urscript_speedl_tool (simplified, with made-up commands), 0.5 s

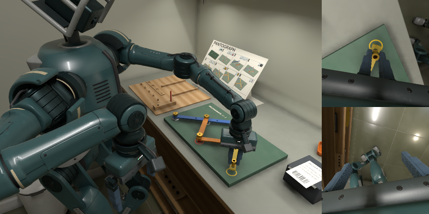R -73 445 376, -1 100 0, -58 0 -82, 110. L 240 598 612, 0 100 1, -97 -1 24, 16. Base. Camera 676, -2 52 86, 100 3 0

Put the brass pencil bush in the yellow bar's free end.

right: speedl(in_tool([0.000, 0.000, 0.000, 0.00, 0.00, 0.00]), a=5)
right: rq_move(0)
left: speedl(in_tool([0.001, 0.000, 0.022, 0.00, 0.00, 0.00]), a=5)
left: rq_move(255)
set_base([0.000, 0.000, 0.000])
